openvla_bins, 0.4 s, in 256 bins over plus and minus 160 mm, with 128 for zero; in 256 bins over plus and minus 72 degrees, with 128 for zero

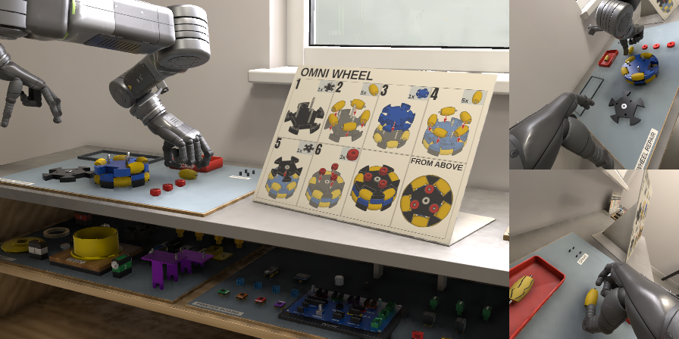R -147 1 1492, 11 93 36, 93 4 -38, 23, tips 16 21 107, 17 73 108, 6 44 74, -10 40 66, -22 39 60. L -513 -114 1530, 1 98 22, -85 12 -51, 96, tips 16 12 123, 23 -106 124, 6 -106 125, -10 -40 66, -21 -39 60. Base. Camera 361, -1 -98 -22

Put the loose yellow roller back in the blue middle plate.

128 137 130 128 128 128 62 128 128 128 128 128 128 128 128 128 128 128 128 128 128 128 128 128 128 128 128 128 255 128 128 128 128 128 128 128 128 128 128 128 128 128 128 128 128 128 128
